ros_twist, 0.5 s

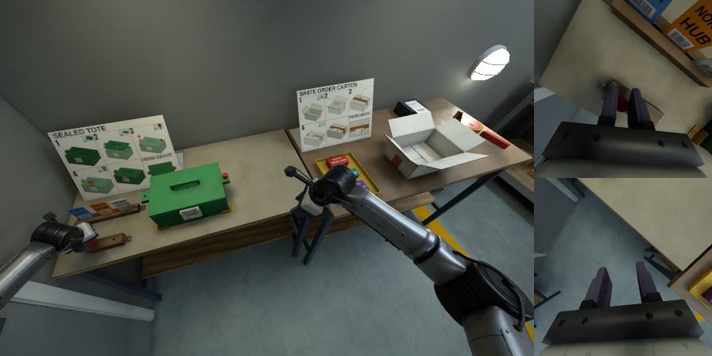R 571 -38 220, 11 41 -91, 97 -26 0, 40. L 410 689 66, 26 32 -91, 78 -63 0, 19. Base. Camera 234 12 783, 60 10 -79, 16 -99 0

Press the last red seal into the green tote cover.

right_twist: {linear: {x: 0.000, y: 0.000, z: 0.000}, angular: {x: 0.00, y: 0.00, z: 0.00}}
right_gripper: {position: 0.040}
left_twist: {linear: {x: 0.104, y: -0.082, z: 0.116}, angular: {x: -0.01, y: -0.01, z: -0.21}}
left_gripper: {position: 0.000}
cmd_vel: {linear: {x: 0.000, y: 0.000}, angular: {z: 0.000}}
